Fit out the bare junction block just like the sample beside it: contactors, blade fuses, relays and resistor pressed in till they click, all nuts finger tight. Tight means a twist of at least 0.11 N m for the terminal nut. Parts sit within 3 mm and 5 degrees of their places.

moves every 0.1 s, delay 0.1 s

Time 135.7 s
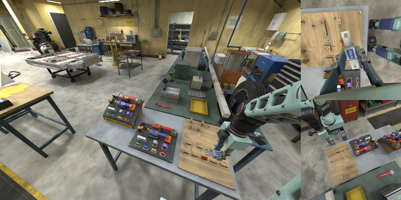C536 R585627313501600501491501400029e546506253

R459488535500466501500
R457496536500467500500
R457500536500467500500
R457500536501467501500
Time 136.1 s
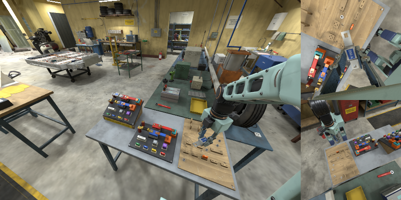C536 R569620327501600500541499409029e543506255

R458500536501467501500
R458499536501467501500
R458500536500467501500
R458500536500467501500
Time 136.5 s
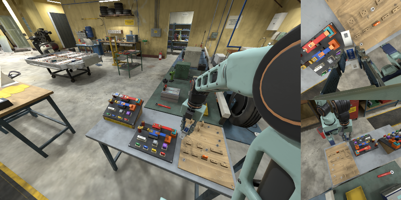C536 R550620343501600500580499440029e537509266

R458500535501468501500
R458500535501468501500e483513526
R457500536501467500500
R457500537501467500500
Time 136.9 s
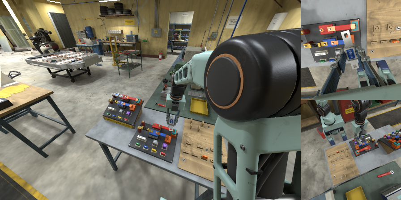C536 R529620361500600499600500492029e528516282

R458500536501467501500
R459502535501467501500
R460510534501467501500
R462520532501467501500
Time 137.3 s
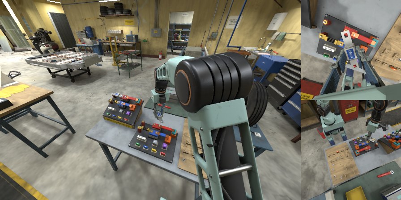C536 R510621376501600500591500541029e523526296

R470533527501467500500
R478543520501467500500
R486547512501469501500
R493545507501472501500
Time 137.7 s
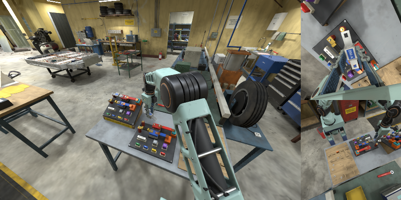C536 R499633386501600499565500576029e520536305

R498534503501479501500
R499523501501487500500
R500512500501494500500
R500505499500498500500
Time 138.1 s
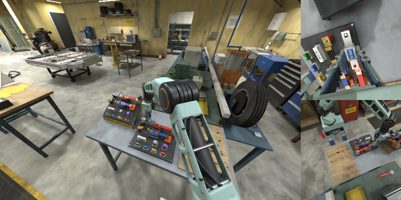C536 R497649388500600500537500593029e520543311

hold
R501500500
hold
hold
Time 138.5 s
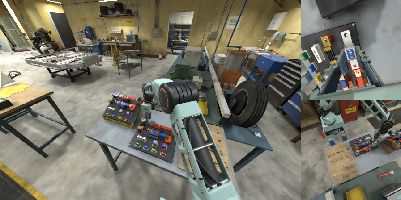C536 R497650388500600500535500594029e520543312

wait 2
R500501500
R500502499501500499500
R500502499
R500502500
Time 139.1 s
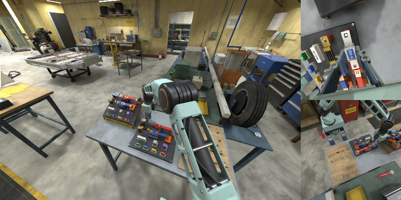C536 R497651388501600501535499594029e520543311

R500504500
R500505500
hold
R500501500
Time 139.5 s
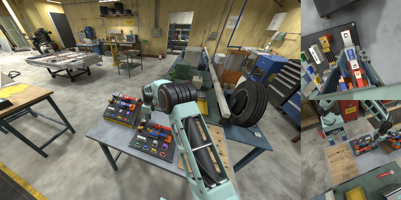C536 R497653388501600501535499594029e519544312

hold
hold
R500502500
R500505500
R500506500
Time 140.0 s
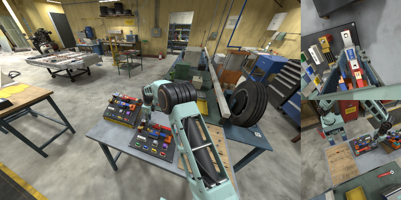C536 R497654388501600501535499594029e519544312

R500504500
hold
hold
R500501500500500500511
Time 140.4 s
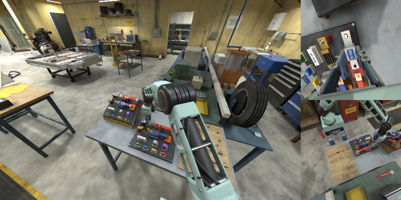C536 R497655388501600501535499594029e519545313

hold
hold
hold
hold
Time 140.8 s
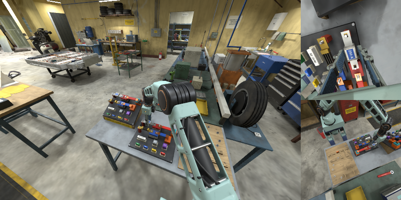C536 R497656388501600501535499594040e519545313

hold
R500488500
R501475499499500501500
R506464493499499501500e504480486
R513463485e507473479
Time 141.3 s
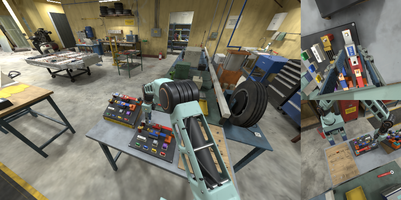C536 R497648387500600501535499594040e520543311

R523473473500498500500
R532487464500497500489
R536495460
R535498460499498499500
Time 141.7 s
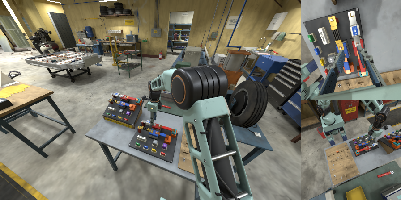C536 R510638373499600502532499595030e528526297

R535500460499497499500
R536500460499497500500
R536500460499498500500
R536500460499498499500
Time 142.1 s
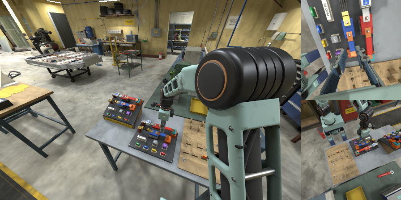C536 R526639355499600501528499596029e536516284

R535500460499497499500
R535501460499497500500
R535503460499498500500
R534508462499498499500
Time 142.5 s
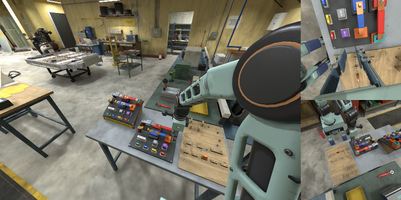C536 R541639337500600501524499597029e541510272

R531519465499497499500
R527530470
R519538480499498500500
R512540488
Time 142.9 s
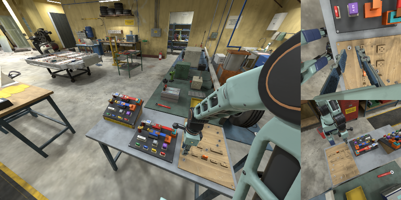C536 R552649326500600501521499598029e544510270

R505531494500498499500
R501520497
R500510499
hold
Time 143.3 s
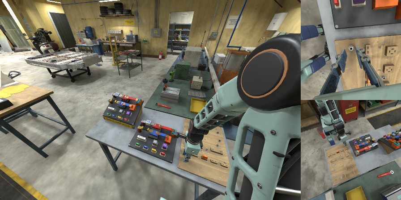C536 R554661323500600500518500598029e547514280

hold
hold
hold
R500506500500498500500
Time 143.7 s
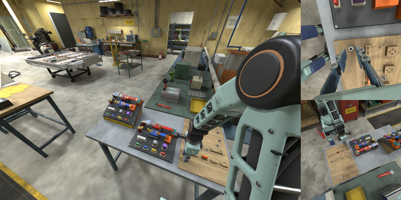C536 R554661323500600501518499598029e547514281

R500512500500496500500e499506513
R500513500
R500511500
R500507500
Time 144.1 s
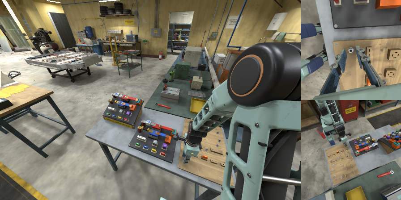C536 R554666323500600500515500599029e547517285

R500503500
hold
R500500500500500500471
hold
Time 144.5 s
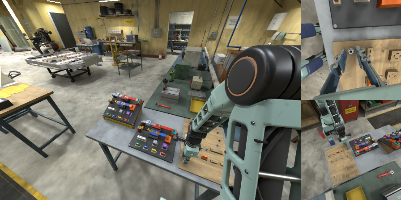C536 R554667323500600501515499599029e547518287

hold
hold
hold
hold
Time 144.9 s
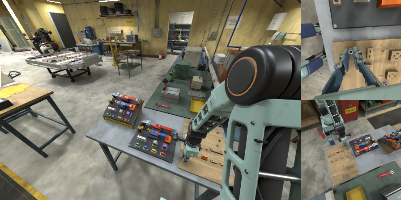C536 R554667323500600501515499599012e547518287

hold
hold
R500488500
R498475502500497500500
R490465508500484500500
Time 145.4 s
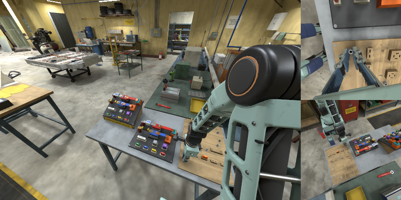C536 R554666323500600501515499599012e547517285

R480464517499470500500
R470473526499463500500
R462484533500460500500
R459493536500459500500
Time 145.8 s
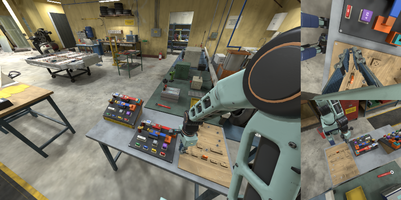C536 R546651330501600501477499597012e545512276

R458494537500459501500
R458495536500460501500
R459495535500460501500e492514523
R459495535501460501500
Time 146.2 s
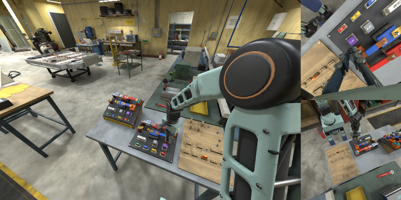C536 R528648346501600500425501566012e542517285

R458495536501460501500
R461497534501462501500
R465499531501465501500
R475503522501474500500
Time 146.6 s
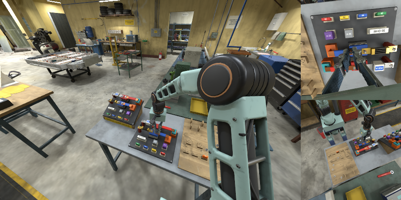C536 R510646361500600500401500512012e539524297

R485506513501484500500
R494507505501492501500
R499504501
R501502500500500500500
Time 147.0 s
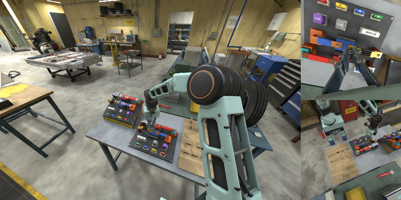C536 R502648368500600501401500484012e538530303

hold
R500500500
hold
hold
hold
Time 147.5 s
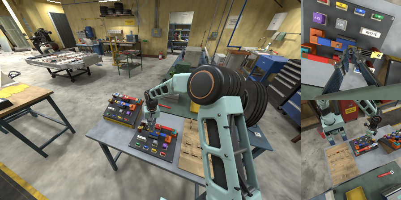C536 R502648368500600501401500484012e538530303

R500502500
R500503500499500500500
R500503500
R500503500
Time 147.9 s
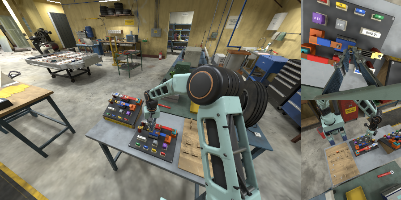C536 R502649368500600500401500484012e538530304

R500504500
R500504500
R500504500
R500504500
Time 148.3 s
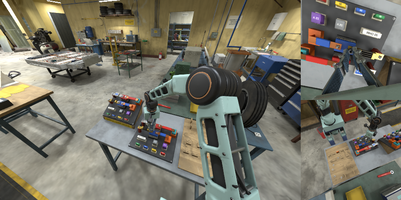C536 R502650368500600500401500484012e538531305

hold
hold
R500501500500523500500
R500501500501546500500
